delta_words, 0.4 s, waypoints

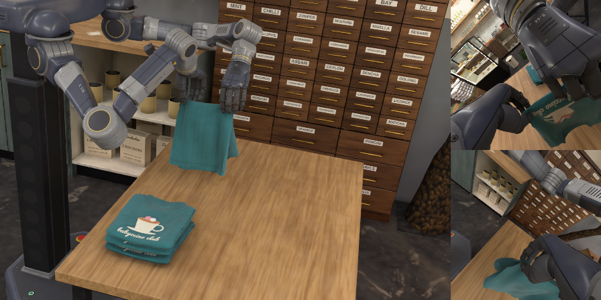R -70 582 1497, 0 100 2, 25 -2 97, 0, tips 15 44 121, 22 59 125, 4 60 124, -13 56 122, -27 58 109. L 58 582 1463, -1 100 -1, 25 1 97, 2, tips 16 -42 123, 22 -59 125, 4 -58 125, -12 -53 121, -28 -55 109. Base. Camera 1642, 4 44 90, 100 -9 0

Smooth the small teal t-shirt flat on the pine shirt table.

R right 3 down 8 near 38 ccw 1 tipright 1t502512494i499489496m500498499r500500500l500501500 L right 4 down 8 near 38 ccw 1 close 2t501483493i499513495m500505498r500498500l500499500 B500500499
